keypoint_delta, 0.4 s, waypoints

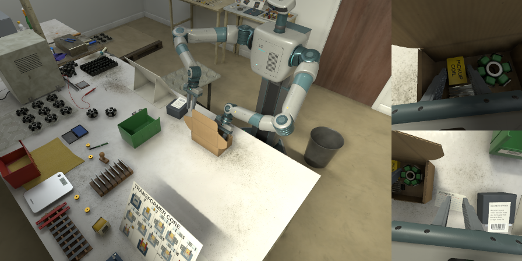R -41 1088 1299, -11 99 -13, -74 0 67, 30. L 113 1214 1076, -37 83 -42, -74 1 68, 54. Base. Camera 2015, 0 71 71, 100 1 0

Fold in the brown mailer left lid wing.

R500500500500500500500500500 L524398512502502505506508509 B500500500
